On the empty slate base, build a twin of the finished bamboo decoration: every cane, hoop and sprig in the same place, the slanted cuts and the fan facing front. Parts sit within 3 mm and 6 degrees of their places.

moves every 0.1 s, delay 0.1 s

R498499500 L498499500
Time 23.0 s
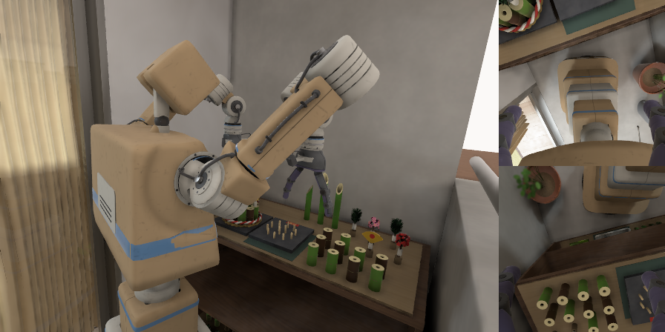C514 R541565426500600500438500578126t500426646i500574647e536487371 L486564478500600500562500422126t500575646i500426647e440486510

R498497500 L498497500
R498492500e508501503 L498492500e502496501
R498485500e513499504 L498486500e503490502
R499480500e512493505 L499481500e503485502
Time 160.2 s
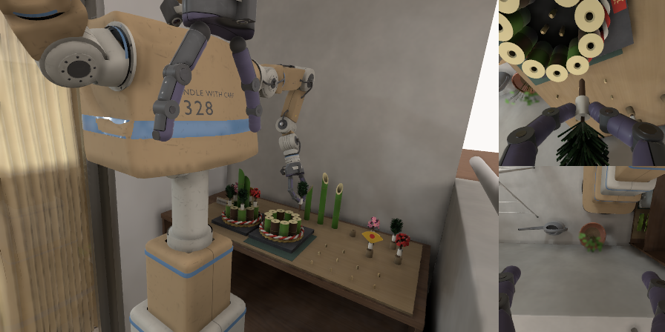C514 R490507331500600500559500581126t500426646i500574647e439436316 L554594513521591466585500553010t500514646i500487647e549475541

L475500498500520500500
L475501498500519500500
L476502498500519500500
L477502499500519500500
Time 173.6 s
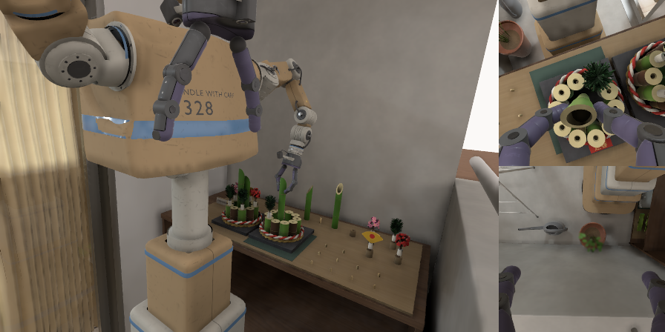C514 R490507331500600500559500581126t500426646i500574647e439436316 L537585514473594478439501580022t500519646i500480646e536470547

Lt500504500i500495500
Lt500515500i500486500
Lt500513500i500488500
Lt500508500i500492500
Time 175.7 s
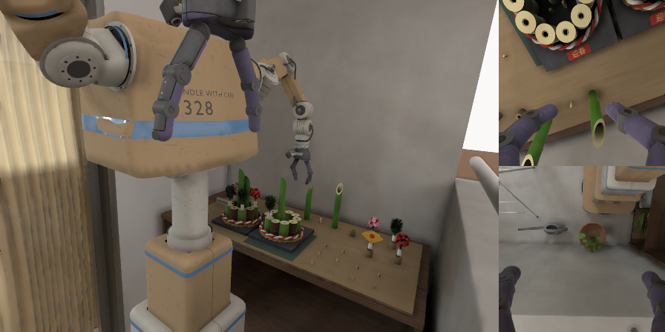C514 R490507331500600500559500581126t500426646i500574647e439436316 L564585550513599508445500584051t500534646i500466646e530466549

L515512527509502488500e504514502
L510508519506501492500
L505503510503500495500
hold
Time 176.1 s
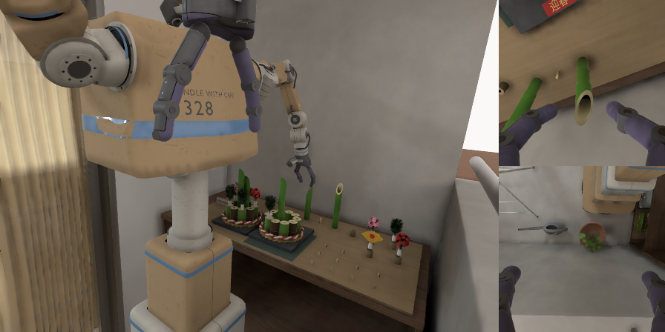C514 R490507331500600500559500581126t500426646i500574647e438436316 L571590561527595517447500585051t500534646i500466646e531470550

hold
L499499499
L500501500t500496500i500505500
L503510502
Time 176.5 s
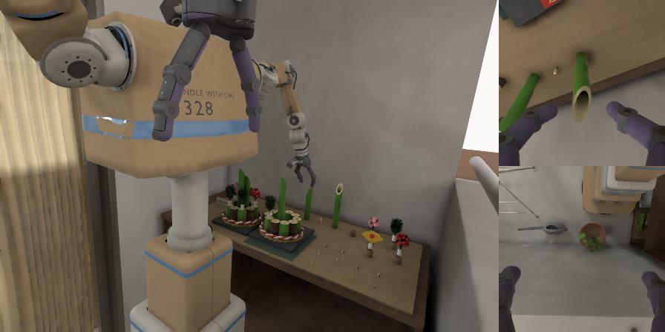C514 R490507331500600500559500581126t500426646i500574647e439436316 L572590561529594518447500585051t500534646i500466646e532471550

L506520504t500496500i500505500
L508527506t500496500i500505500
L508529506t500496500i500505500
L507524505t500496500i500505500
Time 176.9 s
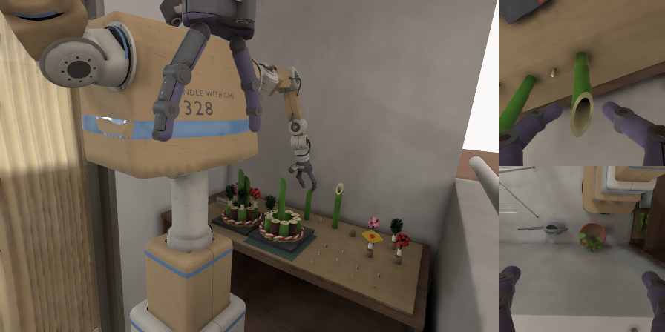C514 R491507331500600500559500581126t500426646i500574647e439436316 L575600563529594518447500585039t500528646i500473647e541481547

L504516503t500496500i500505500
L500507501t500496500i500505500
Lt500496500i500505500
Lt500496500i500505500
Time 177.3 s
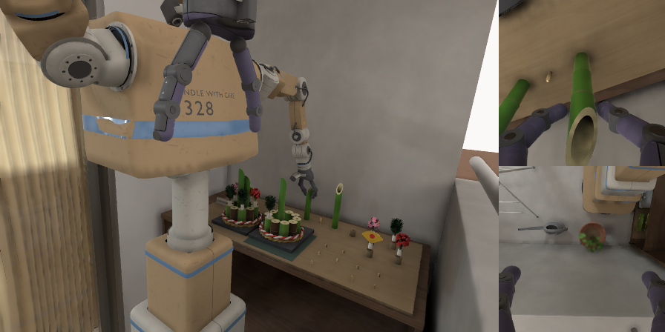C514 R491507331500600500559500581126t500426646i500574647e438436316 L577606564529594518447500585029t500524646i500478646e545485545

L499498500t500496500i500505500
Lt500497499i500505498
Lt500489496i500517493
Lt500481492i500528487
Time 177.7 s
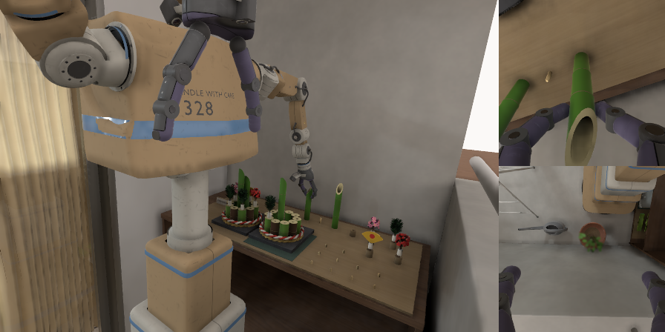C514 R490507331500600500559500581126t500426646i500574647e438436316 L577606564529594518447500585023t500521646i500481647e545485545

L498497500t500479491i500530485e503499499
Re502498500 L498490500t500479491e500493500
L498483500
L499479500
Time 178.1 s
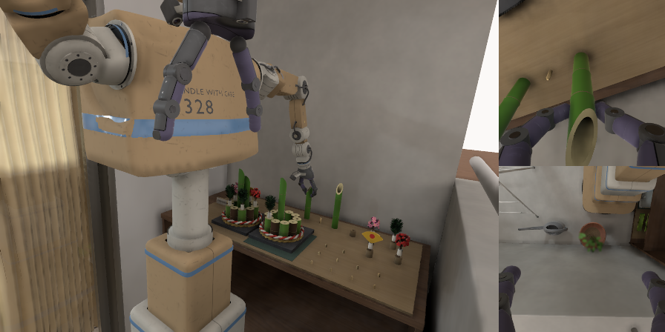C514 R491507331500600500559500581126t500426646i500574647e439435315 L577604565529594518447500585021t500520645i500482646e545484545

L499476499500501500500
L497472498499505501500
L495470496499509502500
L493476494498513503500
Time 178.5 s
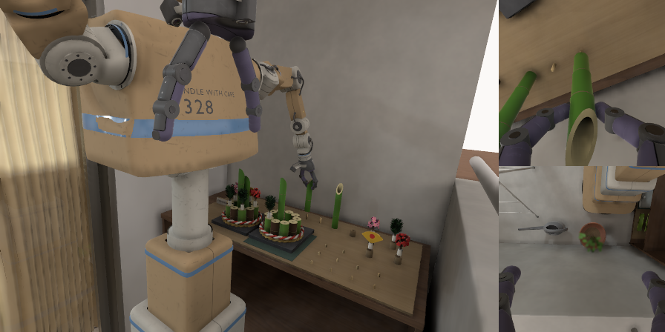C514 R490507331500600500559500581126t500426646i500574647e438436315 L577594564529594516451500587021t500520645i500482646e539475547

L492485493498516504500
L492491493498518504500
L492493493498519505500
L491494492498519505500
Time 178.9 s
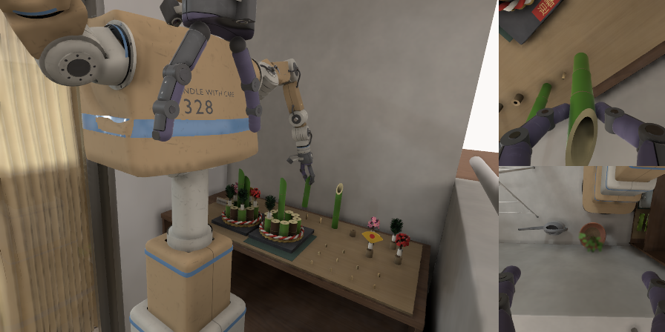C514 R490507331500600500559500581126t500426646i500574647e439435315 L573588560525597506477500597021t500520645i500482646e535468548

L491494492499518505500
L491494491499518504500
L490494491499519504500
L490494490500519504500
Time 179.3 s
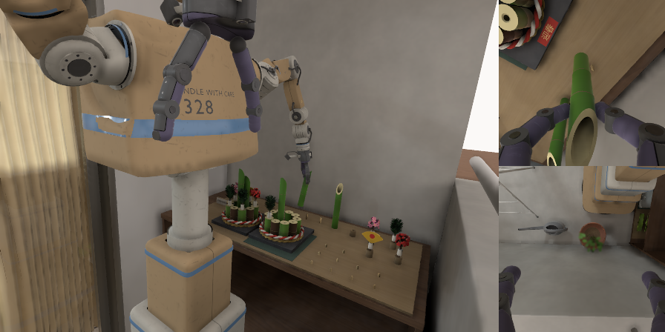C514 R490507331500600500559500581126t500426646i500574647e439436315 L569586557519598499505500600021t500520645i500482646e535465547

L490494490501518503500
L489494489500519502500
L488494488500519502500
L488494488500519501500
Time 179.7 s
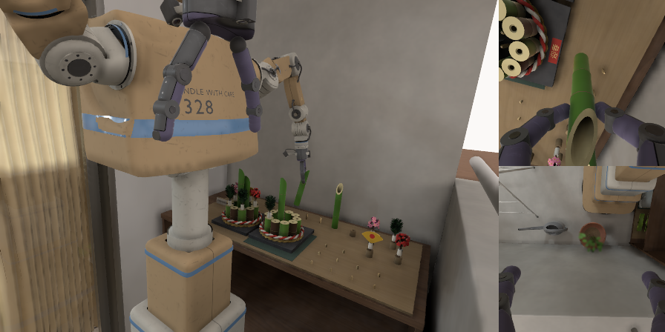C514 R490507331500600500559500581126t500426646i500574647e439436315 L565584552514599495533500594021t500520645i500482646e535462546

L486494487500519500500
L486494486499518500500
L486494486499519499500
L486494485499519498500
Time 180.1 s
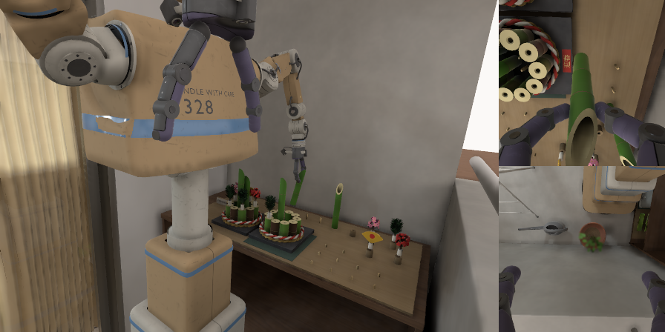C514 R490507331500600500559500581126t500426646i500574647e439435315 L560582547512599491556500583021t500520645i500482646e535459545

L485494485499519499500
L485495485498518499500
L485494484497518498500
L484494484497519498500
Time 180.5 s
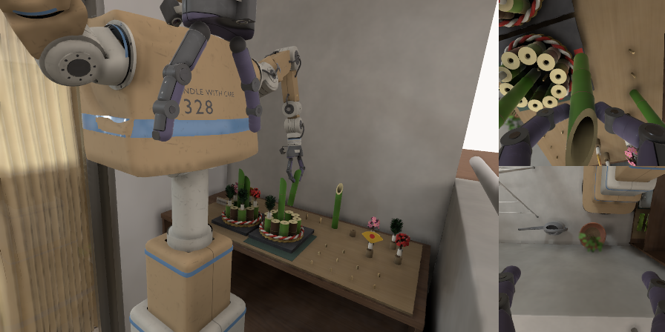C514 R490507331500600500559500581126t500426646i500574647e439435315 L554581540511598486577501564021t500520645i500482646e534457544

L484494484497518498500
L484494483496518497500
L483494483495519498500
L483495483495519498500
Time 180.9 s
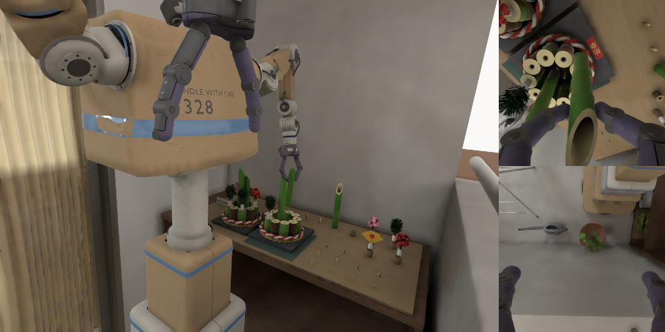C514 R490507331500600500559500581126t500426646i500574647e439435315 L547578532509597477593500536021t500520645i500482646e533454544

L484495483495518498500
L484494483495517499500e498498499
L486494484496516499500
L488496487496513499500
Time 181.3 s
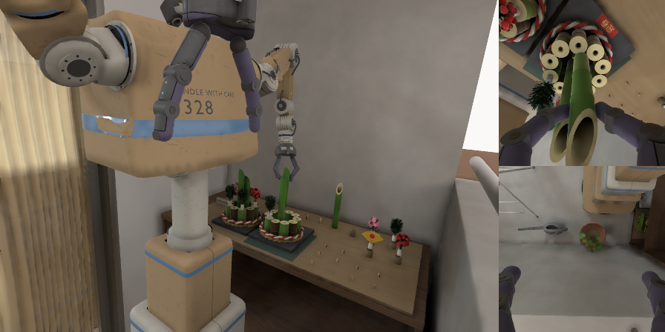C514 R490508331500600500559500581126t500426646i500574647e439436316 L541577526504595469599500514021t500520645i500482646e533453543

L490497491497510500500
L494498495
hold
hold
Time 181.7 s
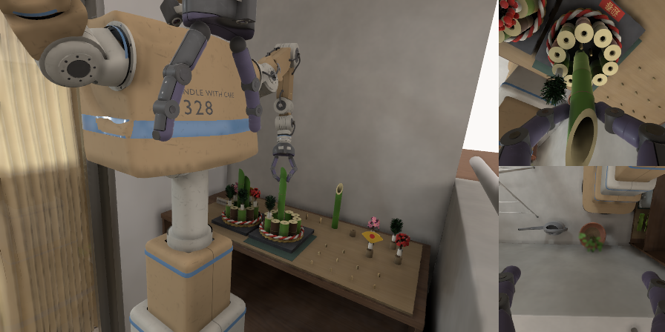C514 R490507331500600500559500581126t500426646i500574647e439436316 L538576522501594466600500502021t500520645i500482646e533453543

L497507500499498500500
L496516500499496500500
L498524500
L499528499
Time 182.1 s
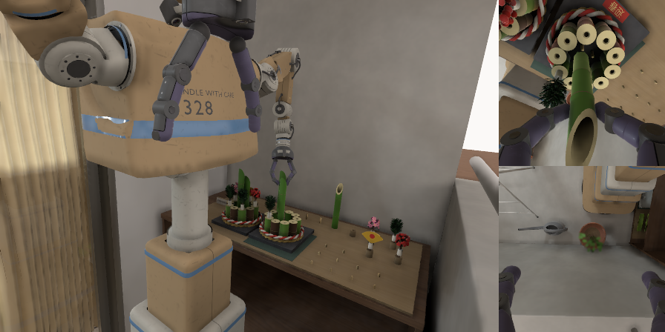C514 R490507331500600500559500581126t500426646i500574647e439436316 L537583522501594465600501506021t500520645i500482646e536460545

L500526497
L500521496
L499521497
L499522499
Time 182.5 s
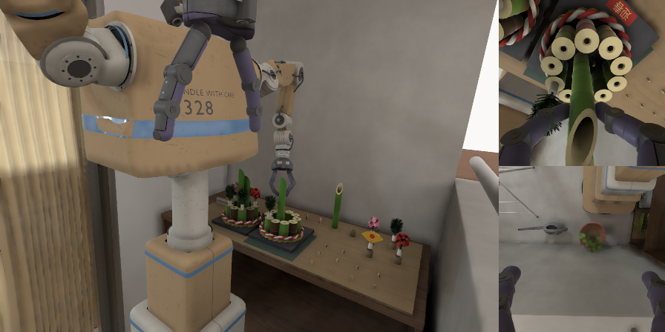C514 R491507331500600500559500581126t500426646i500574647e439436316 L538593521501594465600501506021t500520645i500482646e539469546

L499521500
L498518500
L498510500
hold
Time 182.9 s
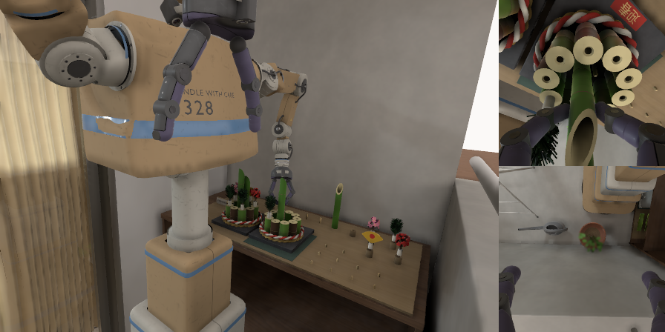C514 R491507331500600500559500581126t500426646i500574647e439436316 L538602521501594465600501506021t500520645i500482646e544480545

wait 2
Lt500484494i500522491
L499499500t500494498i500508497
Lt500501500i500499500
Lt500503500i500497500
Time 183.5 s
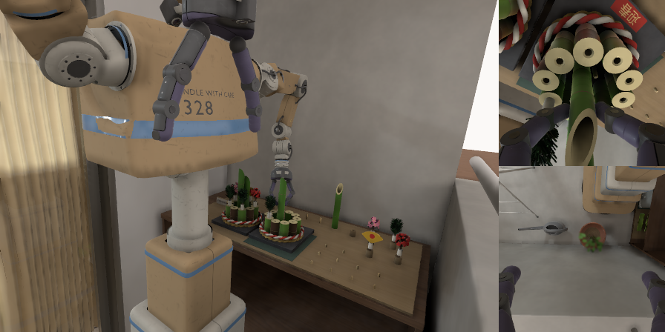C514 R490507331500600500559500581126t500426646i500574647e439436316 L538602521502594465600501506023t500521646i500481646e544480545

Lt500505500i500496500
Lt500507500i500493500
Lt500504500
hold
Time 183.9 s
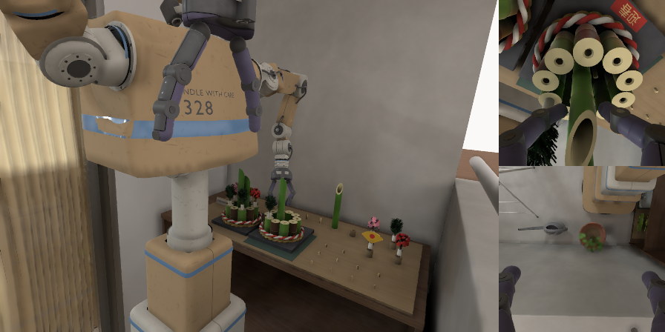C514 R490507331500600500559500581126t500426646i500574647e439436316 L538602521502594465600501506036t500528646i500475646e544481545

L498496500
L498487504
L498476508
L499468511500499499500
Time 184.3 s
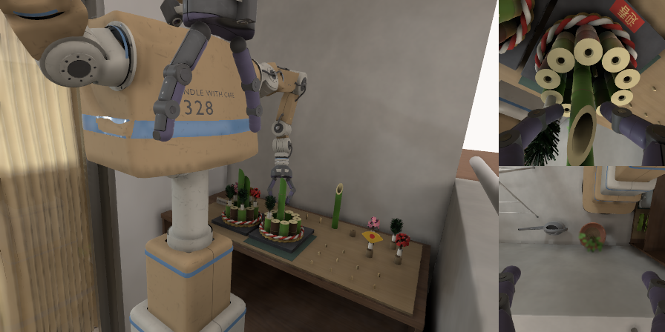C514 R491507331500600500559500581126t500426646i500574647e439436316 L538597523502594465600500506038t500528646i500473646e542475546

L502463511500498500500e481462501
L513463507498494500500
L526465501497489499500
L537472497496484499500
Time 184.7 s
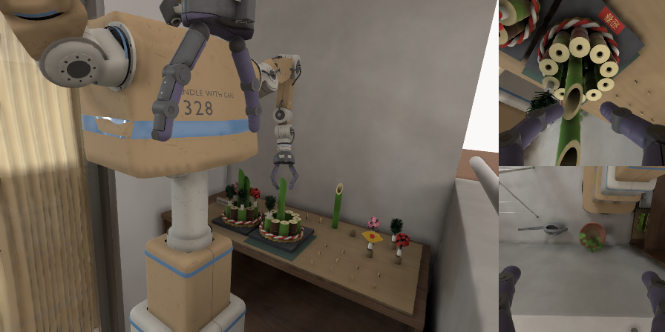C514 R490507331500600500559500581126t500426646i500574647e439436316 L544582526506593464599500515038t500528646i500473646e535460545

L542480495495482499500
L544487494495481499500
L544492493496481498500
L544496493496481498500
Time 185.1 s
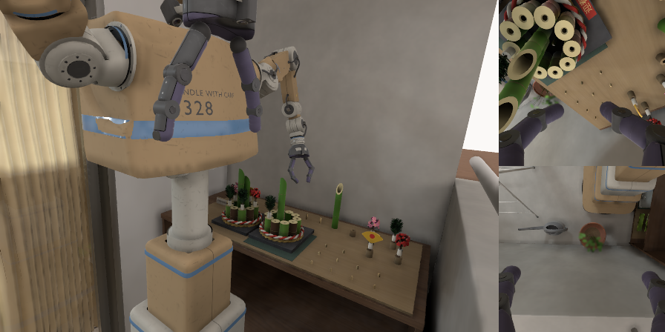C514 R491507331500600500559500581126t500426646i500574647e439436316 L563576523517591461591501542038t500528646i500473646e533458545

L544498493496481497500
L542499493497481497500
L543498493497481497500
L543498493497481496500
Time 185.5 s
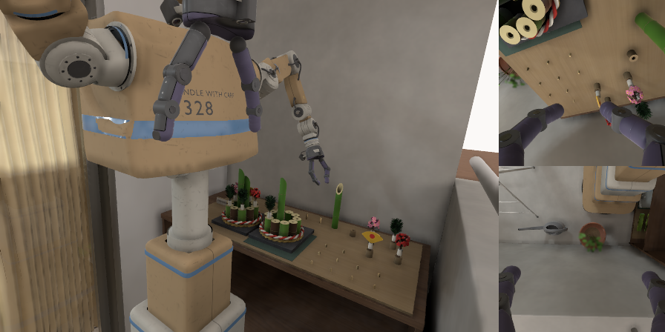C514 R490507331500600500559500581126t500426646i500574647e439436316 L583576520531588463575501566038t500528646i500473646e535463546

L542501493498482496500
L544506492498481496500
L543514492498481496500
L539525493498483496500
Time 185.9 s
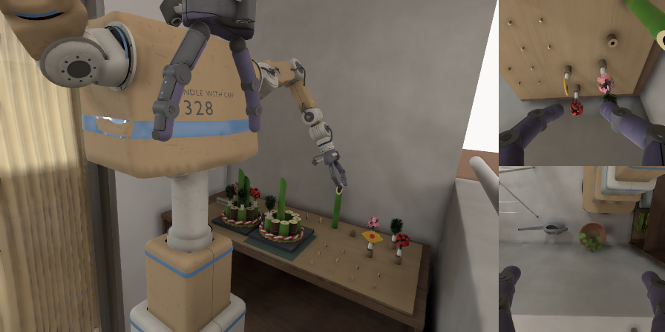C514 R490507331500600500559500581126t500426646i500574647e438436316 L601578517543585469557501582038t500528646i500473646e539469546

L533536495499485497500
L526545495500488497500
L520549496500490497500
L516550497500492498500
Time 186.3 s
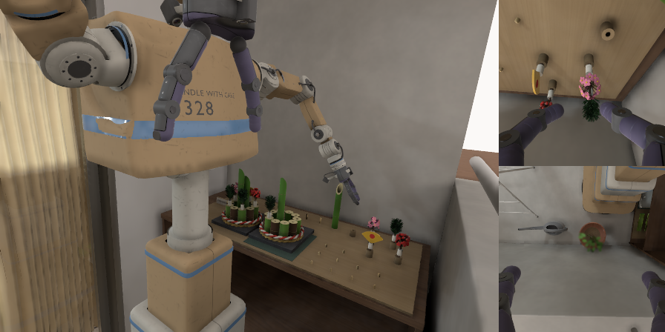C514 R491507331500600500559500581126t500426646i500574647e438436316 L615595514551583477540501592038t500528646i500473646e550486541

L513546497501493498500
L510538497501494498500
L506526499501496498500
L501513500501498499500
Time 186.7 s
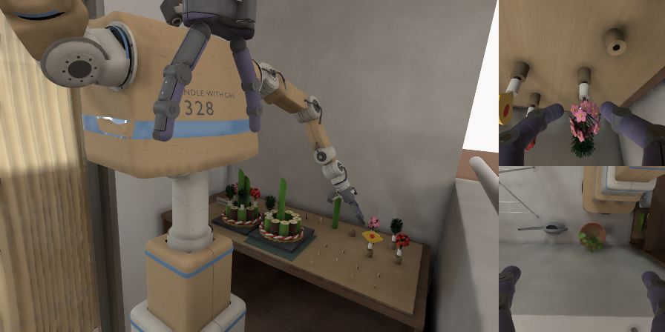C514 R491507331500600500559500581126t500426646i500574647e438436316 L622614513555581482530501595038t500528646i500473646e556505532

hold
hold
hold
L506504498t500496500i500504500
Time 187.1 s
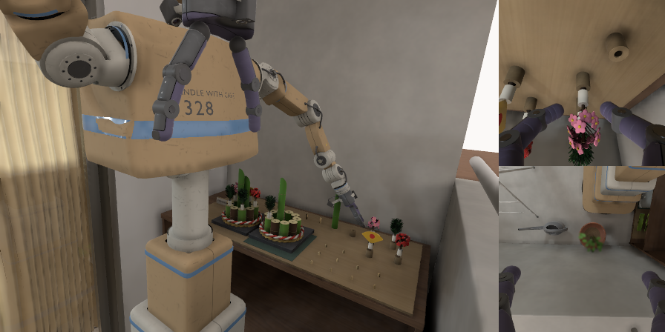C514 R490507331500600500559500581126t500426646i500574647e438436316 L622616513556581483529500596038t500528646i500473646e557509529

L514510496
L519514494t500496500i500504500
L519515494t500496500i500504500
L515511495t500496500i500504500
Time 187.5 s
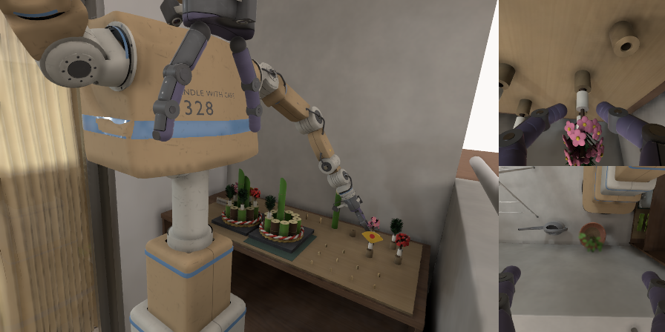C514 R491507331500600500559500581126t500426646i500574647e438436316 L629621511556581482530500596029t500523646i500477646e558515524

L509507497t500496500i500504500
L503502498t500496500i500504500
Lt500496500i500504500
L499498500t500496500i500504500
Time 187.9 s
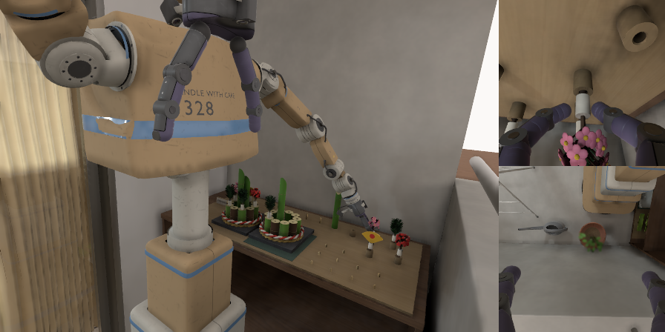C514 R490507331500600500559500581126t500426646i500574647e438436316 L632625510556581483529500596019t500518645i500482646e558523517

Lt500496500i500504500
Lt500496500i500504500
Lt500501500i500500501
Lt500498499i500505498
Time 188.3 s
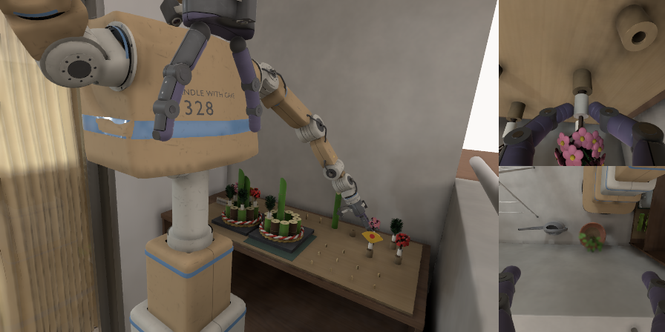C514 R490507331500600500559500581126t500426646i500574647e438436316 L632625510556581483529500596013t500514646i500484647e558523516

Lt500494498i500510496
Lt500491497i500512495
L499496500t500492497
L499490500t500492497i500512496
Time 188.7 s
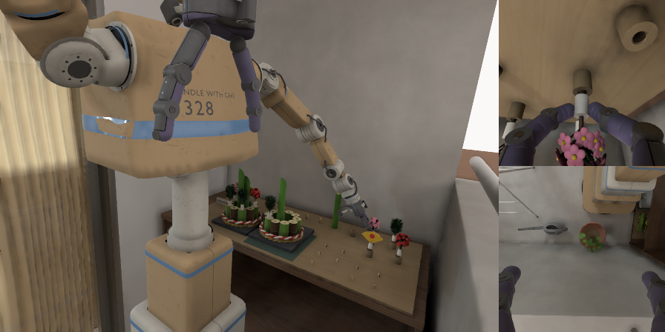C514 R490507331500600500559500581126t500426646i500574647e438436316 L632625510556581483529500596011t500514646i500486646e558523516

L498483500
L498479500
L497477500i500512495e505477512
L492476500499504500500
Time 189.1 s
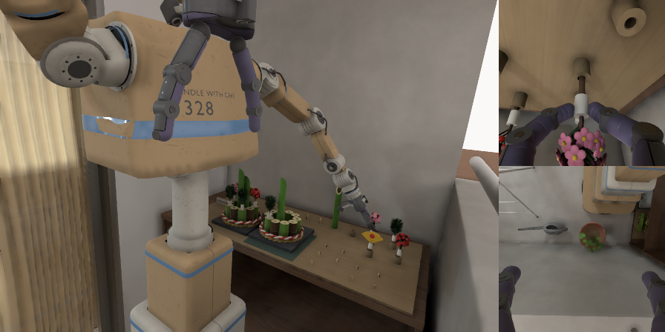C514 R490507331500600500559500581126t500426646i500574647e438436316 L632618510556581483529500596011t500514646i500486646e559516521

L485477501499508500500
L476483502500513500500
L469487503500517500500
L466490504500519500500
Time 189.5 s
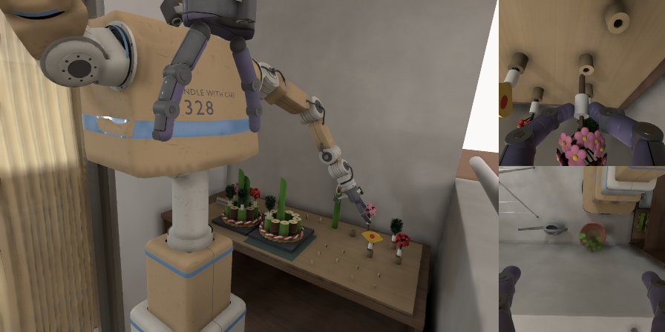C514 R490507331500600500559500581126t500426646i500574647e438436316 L625610511553581476542500591011t500514646i500486646e558506529

L466491503499520500500
L466492503499519500500
L467491503499519500500
L466491503500519500500
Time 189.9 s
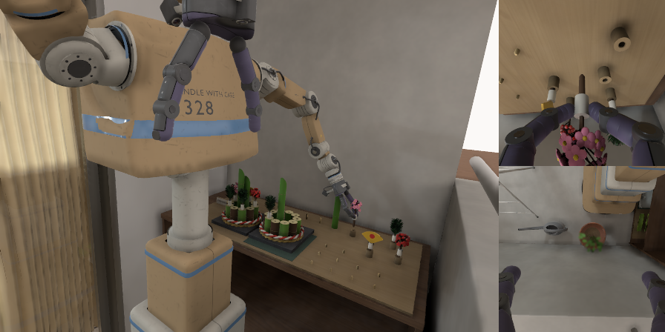C514 R490507331500600500559500581126t500426646i500574647e438436316 L609607512543581460568500573011t500514646i500486646e554499536

L466491504500519500500
L466491504499519500500
L466491504499519501500
L467491505500519500500
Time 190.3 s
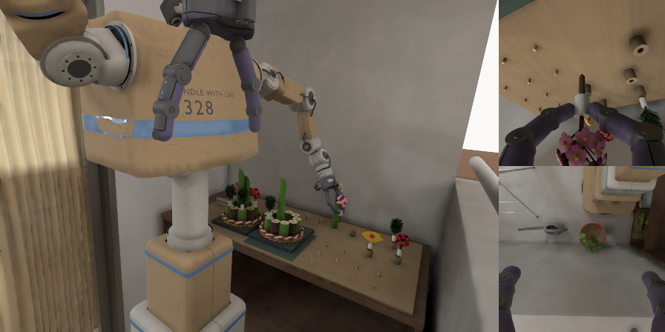C514 R490507331500600500559500581126t500426646i500574647e438436316 L596604514532581451584500554011t500514646i500486646e552495539

L466492505500519500500
L467492507499518500500
L466492509499519501500
L465493511500519501500
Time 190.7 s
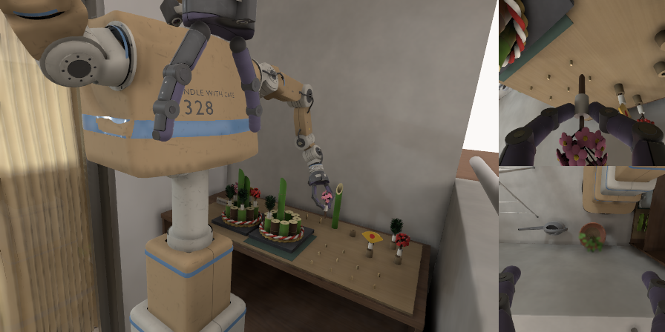C514 R490507331500600500559500581126t500426646i500574647e438436316 L582601517517581444596500529011t500514646i500486646e550492541

L464493512500519500500
L463494516499519500500
L463495521499518500500
L462496528500518500500
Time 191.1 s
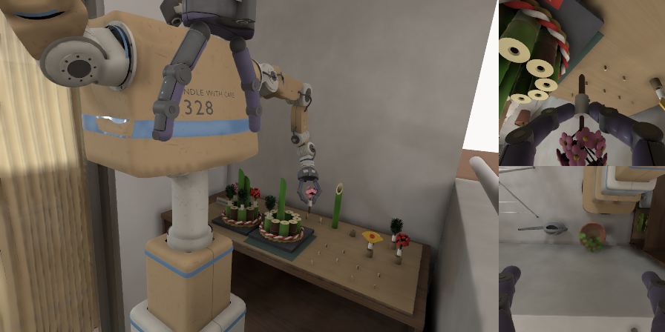C514 R490507331500600500559500581126t500426646i500574647e438436316 L566599524500581441600500501011t500514646i500486646e549490542

L461498531500518500500
L457498526500516500500
L453498517500514500500
L455499498500508500500
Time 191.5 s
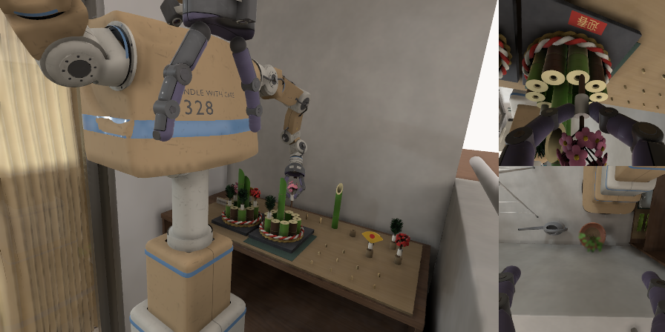C514 R491507331500600500559500581126t500426646i500574647e438436316 L549598537486581443597500476011t500514646i500486646e547495542

L459499481500503500500
L467498478
L476497484
L487498492
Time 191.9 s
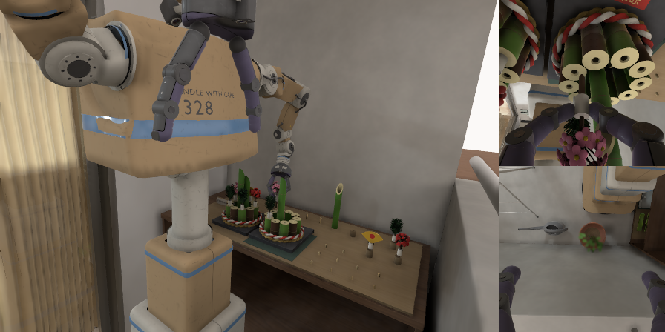C514 R490508330500600500559500581126t500426646i500574647e438436316 L533598531483581444596500471011t500514646i500486646e547490543

hold
hold
hold
hold
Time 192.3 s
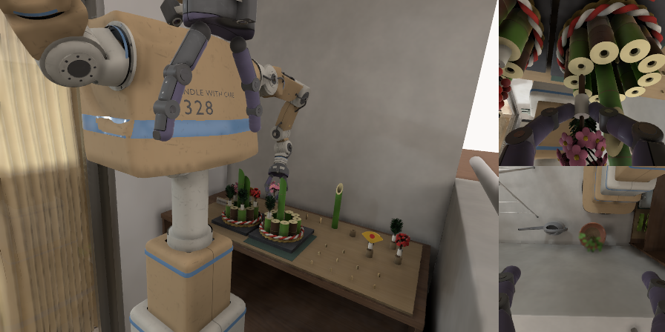C514 R491507331500600500559500581126t500426646i500574647e439436316 L531598530483581444596500471011t500514646i500486646e547489543

hold
L499505499501500501500
L499511499503500502500
L499516499503500502500
L498519499
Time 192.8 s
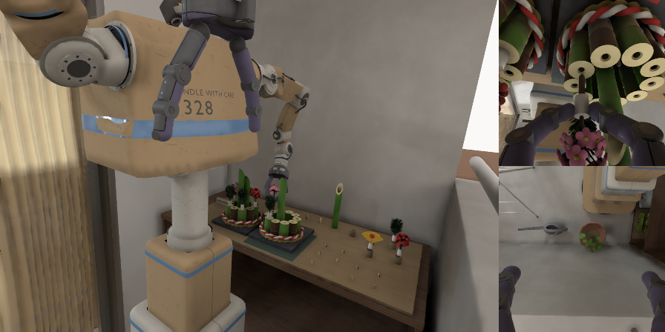C514 R490507331500600500559500581126t500426646i500574647e439436316 L531601530482582445596502471011t500514646i500486646e547490543

L498520500
L498518500
L499510499
L499503499
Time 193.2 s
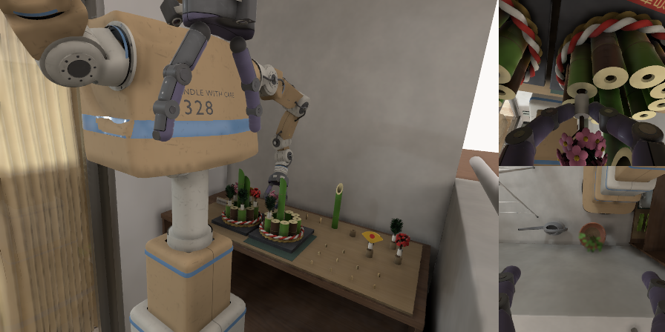C514 R490507331500600500559500581126t500426646i500574647e439436316 L531609530481582446596504471011t500514646i500486646e547500541

Lt500491496i500511496
hold
Lt500493497i500508497
Lt500498499i500503499
Lt500501500i500499500
